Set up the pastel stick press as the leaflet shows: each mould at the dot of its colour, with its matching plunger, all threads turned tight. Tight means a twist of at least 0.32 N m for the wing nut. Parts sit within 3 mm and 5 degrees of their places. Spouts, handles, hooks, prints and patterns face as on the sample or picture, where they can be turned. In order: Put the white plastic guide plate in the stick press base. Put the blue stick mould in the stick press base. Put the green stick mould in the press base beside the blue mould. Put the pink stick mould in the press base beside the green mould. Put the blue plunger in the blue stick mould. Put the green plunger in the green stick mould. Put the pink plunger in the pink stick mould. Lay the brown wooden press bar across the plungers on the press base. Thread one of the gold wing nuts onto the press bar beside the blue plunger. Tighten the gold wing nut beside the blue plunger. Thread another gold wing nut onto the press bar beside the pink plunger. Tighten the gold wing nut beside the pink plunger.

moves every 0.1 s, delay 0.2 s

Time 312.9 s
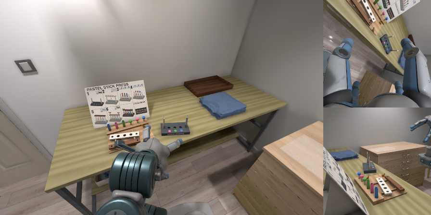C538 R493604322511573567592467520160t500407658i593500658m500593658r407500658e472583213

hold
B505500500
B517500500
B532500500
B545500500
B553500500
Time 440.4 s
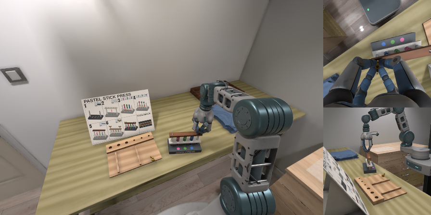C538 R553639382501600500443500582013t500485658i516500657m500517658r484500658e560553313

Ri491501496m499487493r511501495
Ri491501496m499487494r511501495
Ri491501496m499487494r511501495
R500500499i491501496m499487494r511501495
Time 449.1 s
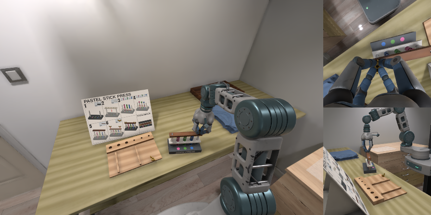C538 R553640381500600503448498585012t500485658i517500657m500516657r485500658e561552312

R499501501500550501500i490502495m501488494r509502496
R499500501500553501500i490502495m501488494r509502495
R498501501499554501500i490502495m501488494r509502495
R498501501499554501500i490502495m501488494r509502495
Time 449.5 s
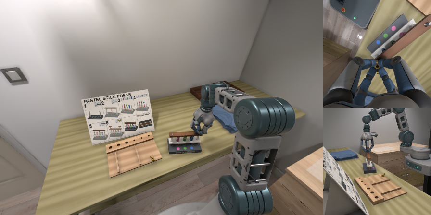C538 R553640381499600503507498600012t500485658i517500657m500516657r484500658e560552312

R498501501500549501500i491502495m501488494r509502495
R498501502500541501500i491502496r509502496
R498500502500528501500t500509496i491502496r510502496
R499500502500514501500i491501496m501488494r510502496
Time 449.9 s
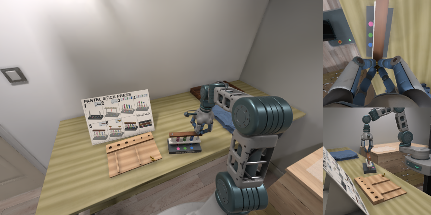C538 R553640381500600502572499569012t500485658i516500657m500516657r484500657e558551312

Ri491501496m501488494r510501495
Ri491501496m501488494r510501495
Rt500509495i491501496m501488494r510501495
R500500500500500500500i491501495m501488494r510501495
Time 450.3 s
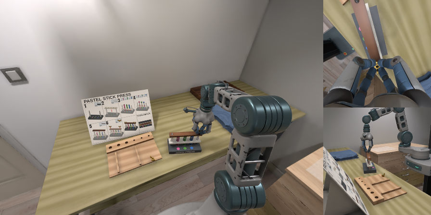C538 R553640381499600502584500554012t500485658i516500657m500516657r484500658e558551312

Ri491501495m501488494r510501495
Ri491501495m501488494r510501495
Ri491501496r510501496
Rt500508496i492501496m501489495r509501496
R499500501499500500500t500504498i496501498m500495498r504501498
R498501502498500499500t500499500i501500500m500501500r499500500
Rt500497500i503500500m500503500r497500500
R499501502t500496500i505500500m500504500r496500500
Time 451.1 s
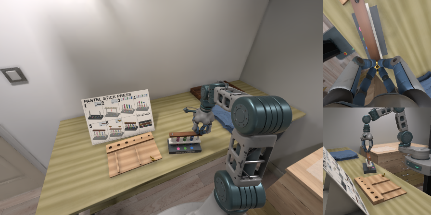C538 R553640381499600501584500554013t500485658i516500657m500517657r484500658e558551313

R500500502t500486499i513500500m500513499r488500499
R501500502t500477499i518500501m500519500r478500499
R502499501m500515500r483500499
R503499501t500491500i509500500r490500500
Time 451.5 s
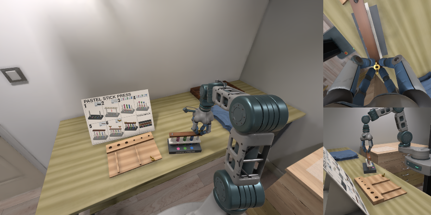C538 R553640382500600500584500554029t500476657i524500657m500524657r476500658e558551314

R503499501t500500501r498500500
R503499501
R503499501r501500500
R503499501t500501500
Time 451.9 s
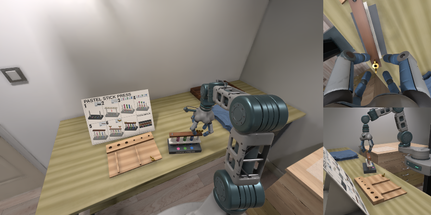C538 R554640382500600500584500554055t500462657i536500657m500536657r463500657e558551314

R503499501
R503499501
R503499502
R503499502500499500500
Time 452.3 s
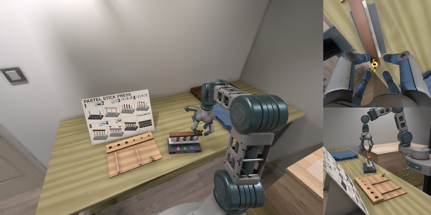C538 R555639383500600500584500554054t500463658i536500657m500536657r463500657e558552314

R500500506500497500500
R497500512500494500500
R499500519500492500500
R505500524500491500500
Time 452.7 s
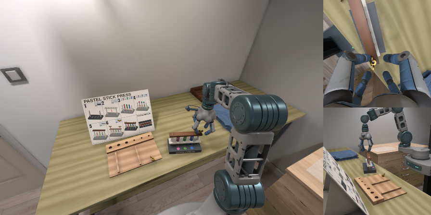C538 R556639385500600500582500557054t500463658i536500657m500536657r464500657e558552317

R513500521500491500500
R519500513501491500500
R521500500501491500500t500504499
R519500489501492500500t500505498
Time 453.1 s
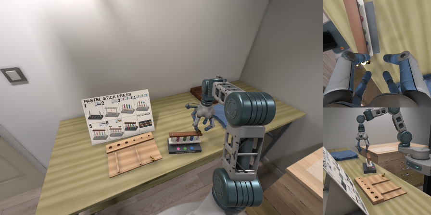C538 R559639392500600499574501567057t500460658i536500657m500536657r464500657e559555324

R511501482500492500500t500505498
R500501477500491500500t500503499
R487501480500490500500
R478500487500490499500t500498501
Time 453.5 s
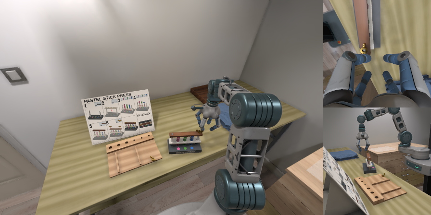C538 R564639388500600500566500575050t500467656i536500657m500536657r464500657e561553318

R474500499500491499500t500496502
R474501510500491500500t500494502
R482501520500491500500t500494502
R491500526500491500500t500495501
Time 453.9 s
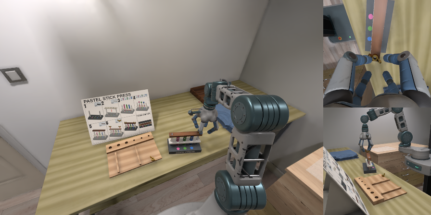C538 R556639385500600500555500583049t500468656i536500657m500536657r464500657e558552317

R503500525500491500500t500498501
R513500520500491501500
R520500510501492500500t500503499
R523501499501492500500t500506498
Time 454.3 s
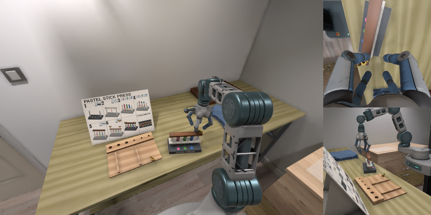C538 R554640393500600499543501590059t500458659i536500657m500536657r464500657e557555325

R520501486500491500500t500505498
R511500478500491500500t500504499
R497500477500491500500
R485500480500491500500t500498501
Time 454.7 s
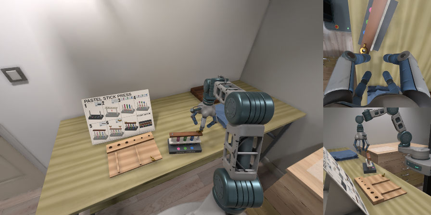C538 R561640392500600500531501595052t500466656i536500657m500536657r464500657e560554321

R476501490500491500500e496498491
R472501501500491500500t500496502e493501501
R476500512500491500500t500495502e492504512
R481500521500491500500
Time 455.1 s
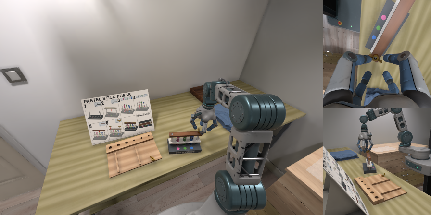C538 R555640385500600500519500598050t500467656i536500657m500536657r464500657e558553317

R493500524500491500500t500498500
R505500524501491500500
R515500517501492500500t500503499
R522501508501492500500t500506499
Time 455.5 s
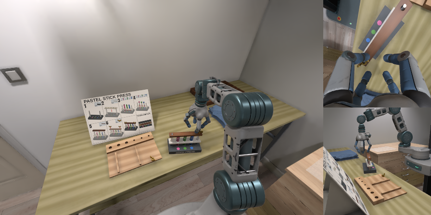C538 R550640393500600499505501600059t500458659i536500657m500536657r464500657e556556325

R524501495500492500500t500506499
R519500484501491500500
R507500477500491500500
R495500476500491500500
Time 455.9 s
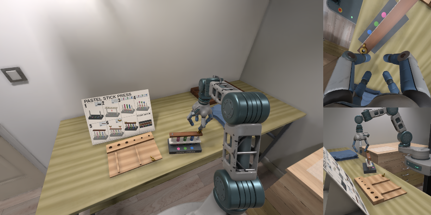C538 R556640394500600499493501600051t500466657i536500657m500536657r464500657e559556323

R483501482500491500500t500496501
R474500490500491500500
R473500501500491500500t500495501
R476500512500491500500t500495501
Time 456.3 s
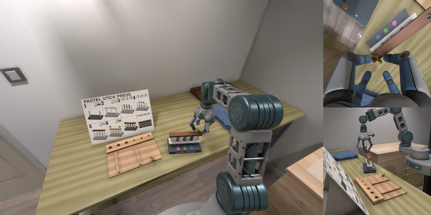C538 R553640386500600500480500598050t500467657i536500657m500536657r464500657e558553317

R485500520500491500500
R495500525500491500500
R506500521500491501500t500503499
R517501516501492501500t500506498
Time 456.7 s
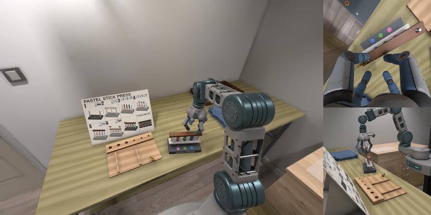C538 R546640390501600499467501594059t500458659i536500657m500536657r464500657e555555323

R525501505501492500500t500506498
R523500493501491500500t500504499
R515500482501490500500
R506500475501491500500t500498501
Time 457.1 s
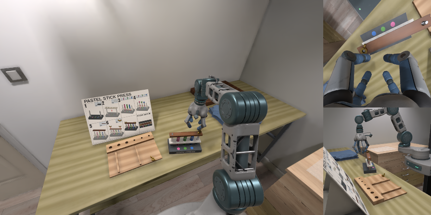C538 R551640394500600499456501590052t500466656i536500657m500536657r464500657e557556324

R495501477500491500500t500496502
R486500483500491500500
R488500490500494500500t500495502
R496501494
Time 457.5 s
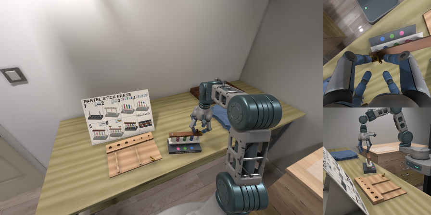C538 R553640386500600500446500584050t500467656i536500657m500536657r464500657e558553318

R504501496t500497501
R507501496499500500500
R508501496t500501499
R507501496500500500500
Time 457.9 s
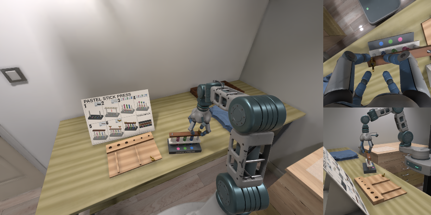C538 R551641383500600500441500581055t500462658i536500657m500536657r464500657e558553315

hold
hold
hold
Rt500508500i492500500m500492500r508500500
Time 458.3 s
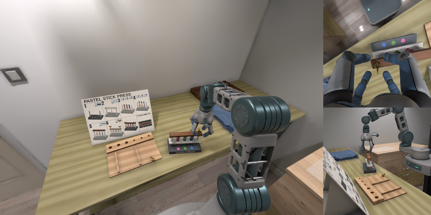C538 R553641382500600500441500581054t500463657i536500657m500536657r464500657e559552314

Rt500511500i489500500m500488500r512500500
Rt500511500i489500500m500488500r512500500
Rt500512500i488500500m500488500r512500500
Rt500512500i488500500m500488500r512500500
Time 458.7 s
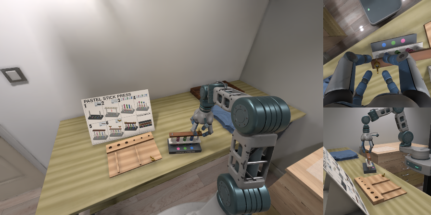C538 R553641382500600500441500581038t500471657i529500657m500529658r471500657e559552314

Rt500504499i494500498m500493498r506500498
Rt500501500i499500500m500498500r501500500
Rt500504498i494500497m500494497r506500497
Rt500512495i483500492m500483492r516500492
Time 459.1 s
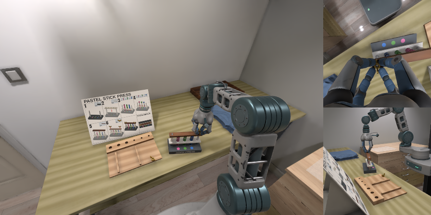C538 R553641382500600500441500581017t500482657i518500657m500518657r482500657e559552314

Rt500517491i476500486m500476486r524500486
R501500500500502500500i477500487m500476486r522500487
R500501500500509500500i480500488m500478487r520500489
R500501500500518500500t500510496i488500494m500484491r511500495
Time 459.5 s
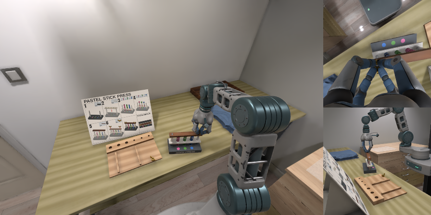C538 R553641382500600500441500581011t500485656i515500655m500515656r486500655e559552314

R500502501500527500500t500509496i493500497m500483490r510500495e502502500
R500502501500534500500t500510495i492500496m500482489r511500494
R500502501500537500500t500511494i491500496m500481488r512500493
R500502501500538500500t500512493i490500495m500480487r513500492
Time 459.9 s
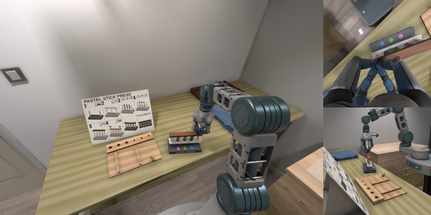C538 R553641382500600500461500592010t500485656i510500653m500515656r491500653e559552314

R500502501500537500500t500513493i489500494m499478486r514500491
R500502501500534500500i488500494m499477486r516500491
R499502501500528500500t500514492i487500493m499476484r517500489
R499502501501523500500
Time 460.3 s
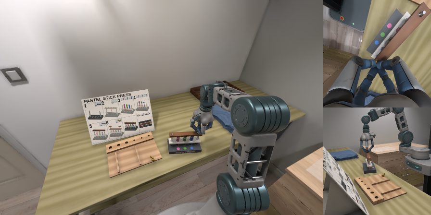C538 R553641382500600500513500599010t500486656i510500653m500514656r491500653e559552314

R499502501501521500500t500515491i486500492m499475483r519500487
R499502501500520499500t500516491i485500491m499474482r520500486
R499502501500521500500t500516490i484500491m499473481r521500485
R499502501500521500500t500517490i483500490m499472480r522500484
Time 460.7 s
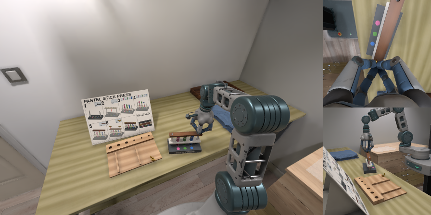C538 R553641382500600500550500587009t500486655i510500653m500514656r491500653e558552314

R499502501500521500500t500518489m499471479r523500483
R499502501500519500500i482500489m498470478r524500482
R499502501500512500500t500519488i481500488m498469477r525500481
Ri480500488m498468476r526500480
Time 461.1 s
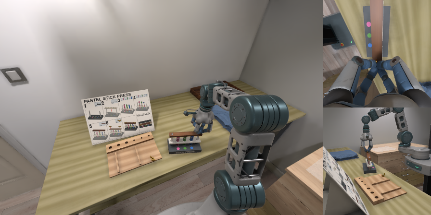C538 R553641382500600500572500570009t500486655i510500653m500514656r491500653e558551314

Rm498468476
Rm498468476r527500479
R500500500500500500500m498468476
Rm498468476
Rt499519488m498468476
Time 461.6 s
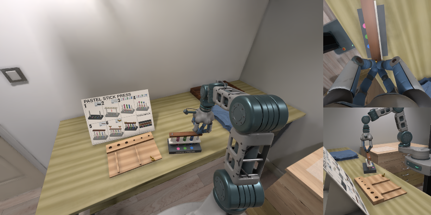C538 R553641382500600500576501565008t500486655i510500653m500514656r491500653e558551314

Rt499519488i481501488m498468475
Rt499519488m498468475r527501478
Rt500510494i490500494m499482489r515500490
Rt500500501i500500501m500500501r500500501
Rt500498500i502500500m500502500r498500500
Rt500496499i505500500m500504499r495500500
Rt500492499i511500501m500509499r489500501
Rt500489501i516500503m500511500r484500503
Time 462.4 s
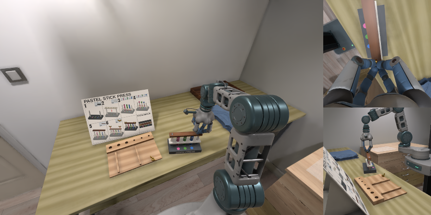C538 R553641381500600500576501566013t500484656i511500653m500516657r490500653e558551314

Rt500489502i516500504m500511501r482500505
Rt500496502i508500503m500505501r490500503
R500497501500501500500m500501501r497500502
R499492501
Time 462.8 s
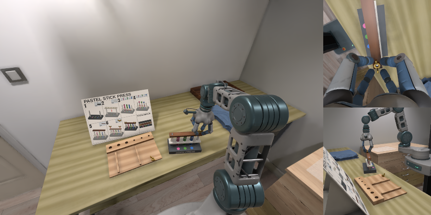C538 R553641381500600500576501565035t500473657i526500656m500527657r474500656e558551314

R497486499502502500500
R492481496506505500500
R485485493511507500500
R478496490515506501500
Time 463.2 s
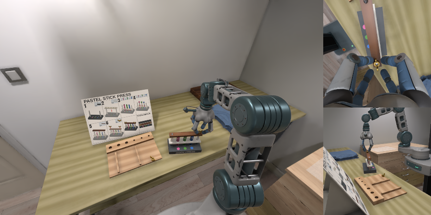C538 R552636381500600504578498562034t500474657i527500657m500527657r474500657e557550310

R474504488518505502500
R473506487518506504500
R471507486518506506500
R468508486517506508500
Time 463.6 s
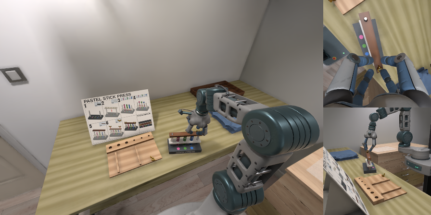C538 R542635377499596527584486553034t500474657i527500657m500527657r474500657e559549294

R464509484516506510500e519503480
R459510482513506512500e519501492
R454511480507506513500e510498504
R449512480500507513500e497497513
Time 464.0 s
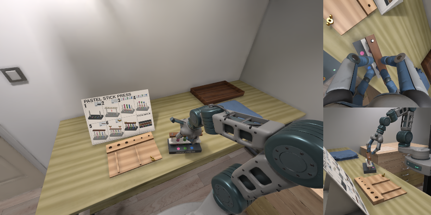C538 R527639372490587549590487541034t500474657i527500657m500527657r474500657e566550285

R450512481492507511500e484497518
R453510483486507508500
R458509485482506504500
R462508488481505500500
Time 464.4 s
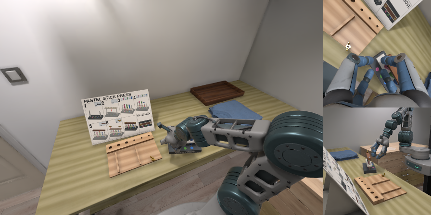C538 R506644364482588544595504532034t500474657i527500657m500526657r474500657e561549292

R467507489481505497500
R470507490482506495500
R472510492483506493500
R474516492484507492500
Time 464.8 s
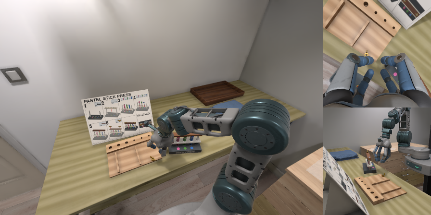C538 R492647358487597520597508522034t500474657i527500657m500526657r474500657e548549304

R479522493487507493500
R485526495491507495500
R492524497495506497500
R496520499498504498500
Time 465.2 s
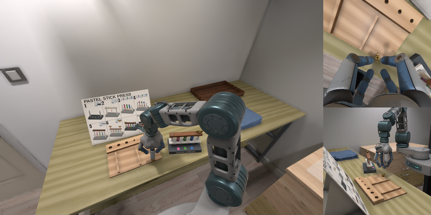C538 R484654355498600503599502512034t500474657i527500657m500526657r474500657e536552314

R499513500500503500500
hold
R501501500
hold
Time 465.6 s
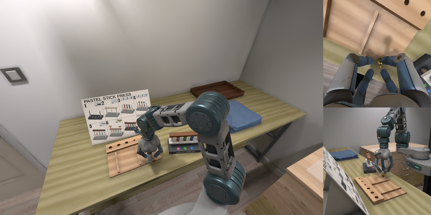C538 R482662354500600500600500506034t500474657i527500657m500526657r474500657e529555319

hold
R505503503500499500500
R509508505500498500500
R508514504
R504518501
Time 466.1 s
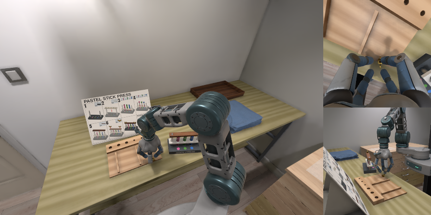C538 R483663355500600500600500507034t500474657i527500657m500526657r474500657e530555319

R500517500
R499513500
R500507500
hold
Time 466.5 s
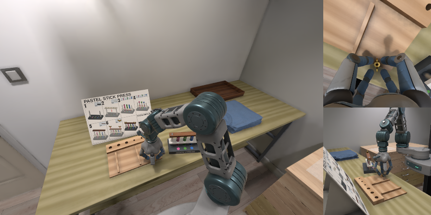C538 R485669356500600500600500508034t500474657i527500657m500526657r474500657e527557322

hold
Rt500505500i496500500m500495500r505500500
hold
Rt500505500i496500500m500495500
Rt500505500i496500500m500495500r505500500
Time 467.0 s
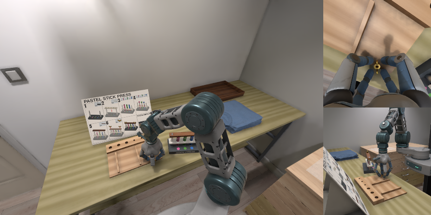C538 R485671356500600500600500508030t500476657i525500657m500525658r475500657e527557322

Rt500505500i496500500m500495500r505500500
Rt500505500i496500500m500495500
Rt500505500i496500500m500495500r505500500
Rt500503500i496500500m500495500r505500500
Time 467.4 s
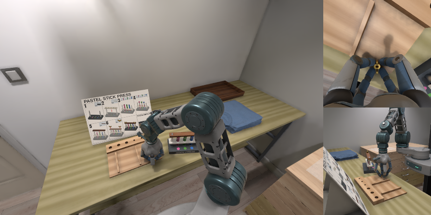C538 R485670356500600500600500508018t500482658i521500657m500519658r481500657e527557322

Rt500500499i496500500m500500499r501500500
R500501500t500499499i495500500m500500499r499500499
Rt500505498i497500498m500494497r505500497
Rt500508497i494500496m500489495r511500495
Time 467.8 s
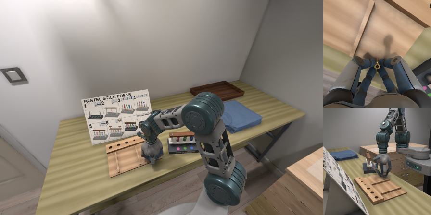C538 R485670356500600500600500508016t500483658i517500658m500518658r482500658e527557322

R500500500500499500500m500489496r511500496
R500495500t500506498r509500496
R500490500500497500500i494500497
R501486500500492500500
